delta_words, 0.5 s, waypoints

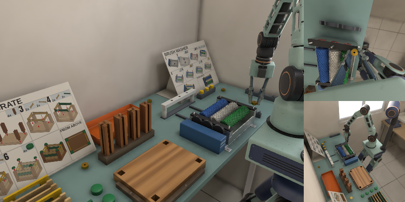R 484 525 1059, -1 100 -1, 95 0 -31, 24. Base. Camera 654, 0 45 89, 100 0 0

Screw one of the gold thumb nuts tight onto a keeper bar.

R left 1 down 13 near 1 tipaway 1 tipright 1 close 24 B500500500
